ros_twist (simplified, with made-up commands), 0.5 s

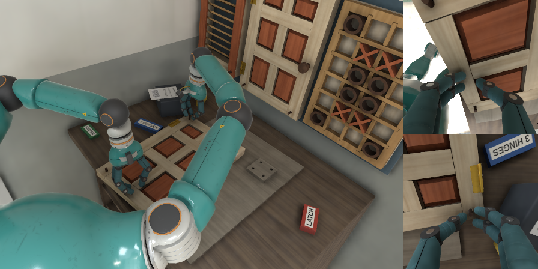R 665 -245 58, 3 11 -99, 70 70 10, 11, tips 0 -15 146, 12 15 147, -12 10 145. L 314 -104 56, -13 -16 -98, 53 -85 7, 18, tips 0 18 146, 12 -17 146, -12 -17 147. Base. Camera -253 -273 742, 76 -1 -65, 3 -100 6

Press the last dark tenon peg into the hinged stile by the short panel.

right_twist: {linear: {x: 0.002, y: 0.004, z: 0.031}, angular: {x: -0.04, y: 0.01, z: 0.00}}
right_gripper: {position: 0.015}
right_thumb: {thumb_x: 0.000, thumb_y: 0.000, thumb_z: 0.000}
right_index: {index_x: 0.000, index_y: 0.000, index_z: 0.000}
right_middle: {middle_x: 0.000, middle_y: 0.002, middle_z: 0.001}
left_twist: {linear: {x: 0.000, y: 0.000, z: 0.000}, angular: {x: 0.00, y: 0.00, z: 0.00}}
left_gripper: {position: 0.020}
left_thumb: {thumb_x: 0.000, thumb_y: 0.000, thumb_z: 0.000}
left_index: {index_x: 0.000, index_y: 0.000, index_z: 0.000}
left_middle: {middle_x: 0.000, middle_y: 0.000, middle_z: 0.000}
cmd_vel: {linear: {x: 0.000, y: 0.000}, angular: {z: 0.000}}
